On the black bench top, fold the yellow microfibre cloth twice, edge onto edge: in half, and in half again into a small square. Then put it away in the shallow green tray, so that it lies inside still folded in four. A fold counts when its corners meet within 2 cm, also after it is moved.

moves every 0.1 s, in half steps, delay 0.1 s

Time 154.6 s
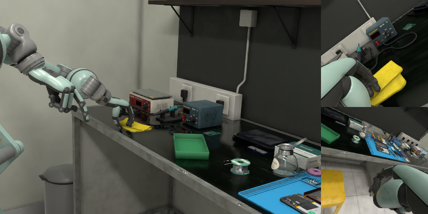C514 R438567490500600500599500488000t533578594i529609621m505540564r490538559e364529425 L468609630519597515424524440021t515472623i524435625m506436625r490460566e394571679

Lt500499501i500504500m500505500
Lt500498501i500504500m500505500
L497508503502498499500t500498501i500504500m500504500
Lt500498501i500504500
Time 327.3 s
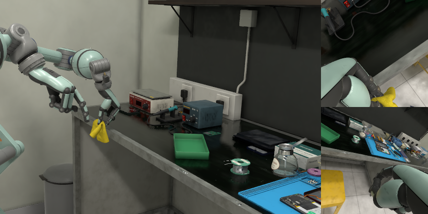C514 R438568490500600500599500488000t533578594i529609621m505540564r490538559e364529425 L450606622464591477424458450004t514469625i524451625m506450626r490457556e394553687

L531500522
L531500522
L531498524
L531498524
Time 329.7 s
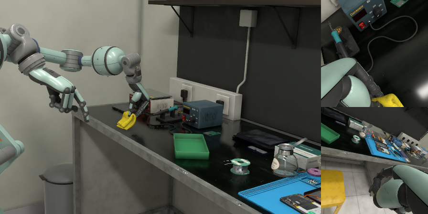C514 R438568490500600500599500488000t533578594i529609621m505540564r490538559e364529425 L477599639465591477424458451004t514469625i524451625m506450626r490457556e402552682

L495450476500506500500
L498454464498508501500
L507466449498512501500
L519480436500518500500
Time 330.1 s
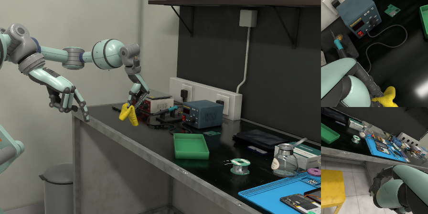C514 R438568490500600500599500488000t533578594i529609621m505540564r490538559e364529425 L477589632464591479421458455004t514469625i524451625m506450626r490457556e406551679

L530492427500522500500
L537500422500524500500
L539504417500524500500
L539504417500524500500
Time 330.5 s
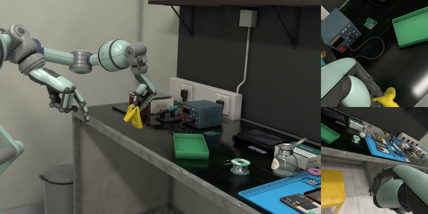C514 R438568490500600500599500488000t533578594i529609621m505540564r490538559e364529425 L485589616460591486415457469004t515469626i524451625m506450626r490457556e417553666

L539502417500526500500
L537504417499526498500
L537504417499524498500
L536504420499524498500
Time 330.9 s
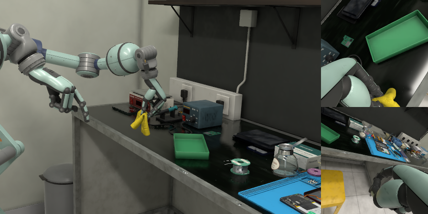C514 R438568490500600500599500488000t533578594i529609621m505540564r490538559e364529425 L493590598458590493411457485004t515469626i524451625m506450626r490457556e427553650

L533504423499524498500
L529502429499522498500
L523500445500516500500
L512500467500510500500
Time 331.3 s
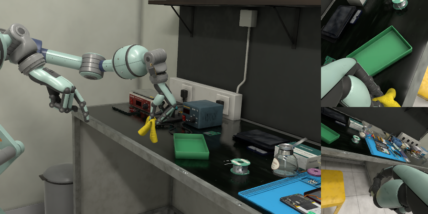C514 R438568489500600500599500488000t533578594i529609621m505540564r490538559e364529425 L501591584457590500410457499004t516469626i524450626m506450626r490457556e432551635

L505500485
L498498496
hold
hold
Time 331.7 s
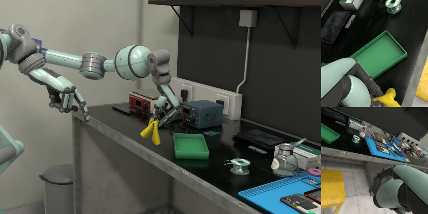C514 R438568490500600500599500488000t533578594i529609621m505540564r490538559e364529425 L502591582457590501410457500004t516469626i524450626m506450626r490457556e433551632

hold
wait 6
L503502501
L511506500
L522510500
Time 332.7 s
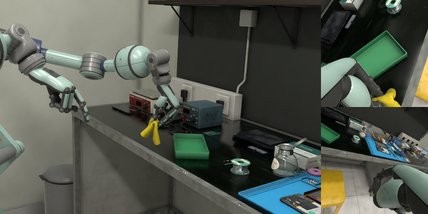C514 R438568490500600500599500488000t533578594i529609621m505540564r490538559e364529425 L503592582457590500410457500004t516469626i524450626m506450626r490457556e433551631

L530512500499500498500
L533512501500500496500
L533508501500502494500
L532506500499502492500
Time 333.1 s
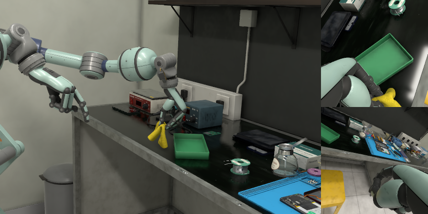C514 R438568490500600500599500488000t533578594i529609621m505540564r490538559e364529425 L510595582459591501409459500004t516469626i524450626m506450626r490457556e435549624

L529506501500500489500
L526508500500500485500
L524510501499500483500
L520514501499500481500
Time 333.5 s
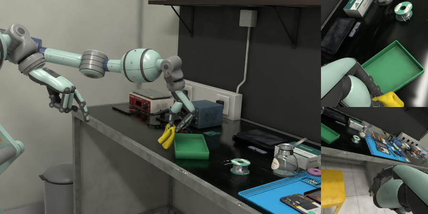C514 R438568490500600500599500488000t533578594i529609621m505540564r490538559e364529425 L518597582466594500406466501004t516469626i524450626m506450626r490457556e435548619

L520516501500500478500
L520516501500500478500
L520514502499500481500
L518510501499500483500
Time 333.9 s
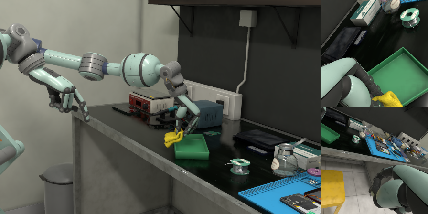C514 R438568490500600500599500488000t533578594i529609621m505540564r490538559e364529425 L525601582480598500402480501004t516468625i524449626m506449626r490457556e435551620

L518508501499500483500
L518506501499500483500
L518506501499500483500e503492464
L515506500499500483500e501494467
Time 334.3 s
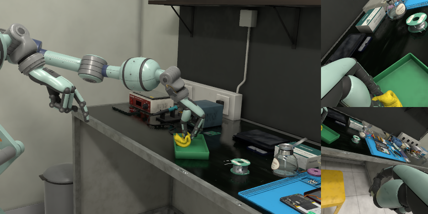C514 R438568490500600500599500488000t533578594i529609621m505540564r490538559e364529425 L531603582491600500400491501004t516468625i525449626m506449626r490457556e435552620

L514500503499500483500e500500468
L505498502498500486500
L500500500498500490500
hold
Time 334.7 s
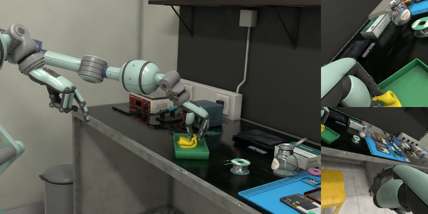C514 R438568490500600500599500488000t533578594i529609621m505540564r490538559e364529425 L536604582502600500400502501004t516467625i525449626m506449626r490457556e434553621

hold
L490496502
hold
Lt498500499i500497501m499497500
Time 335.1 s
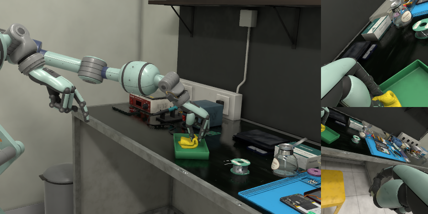C514 R438568490500600500599500488000t533578594i529609621m505540564r490538559e364529425 L536604582503600500400503501004t516467625i525449626m506449626r490457556e434553621

Lt497507500
Lt497508500i500497501m499497500
Lt497508500i499497501m499497500
Lt498509500
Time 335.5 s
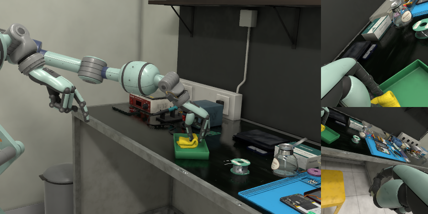C514 R438568490500600500599500488000t533578594i529609621m505540564r490538559e364529425 L536604582503600500400503501015t513475625i524445627m505445627r490457556e434553621

Lt498509500i499497501
Lt499508500m499501499
Li499497501
Lt500502499i499497500
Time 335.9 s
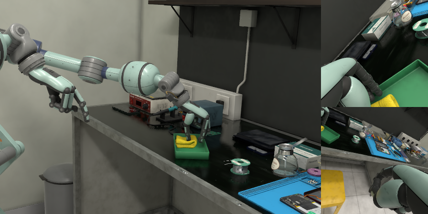C514 R438568490500600500599500488000t533578594i529609621m505540564r490538559e364529425 L536604582503600500400503501026t512484625i523442628m504444626r490457556e434553621

Li499497500
Li499497501
Lt500499500i499497501
Lt500499500i500497501
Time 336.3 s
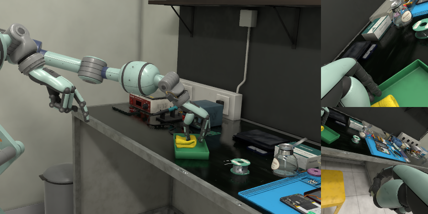C514 R438568490500600500599500488000t533578594i529609621m505540564r490538559e364529425 L536604582503600500400503501027t512484624i522440628m504444626r490457556e434553621

Lt501491500i500497501
Lt501491500
Li500497501
hold
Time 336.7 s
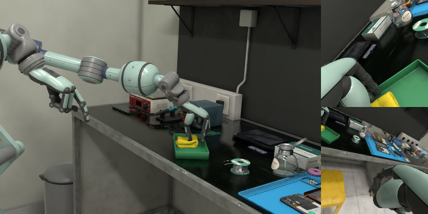C514 R438568490500600500599500488000t533578594i529609621m505540564r490538559e364529425 L536604582503600500400503501020t513476624i522438628m504444626r490457556e434553621

Li500497501
hold
Li500499500
Li500497501
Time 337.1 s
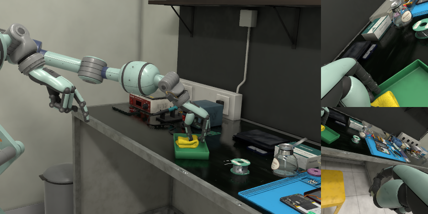C514 R438568490500600500599500488000t533578594i529609621m505540564r490538559e364529425 L536604582503600500400503501020t513475624i521437629m504444626r490457556e434553621

Li500497501
hold
hold
L492492501i501497501
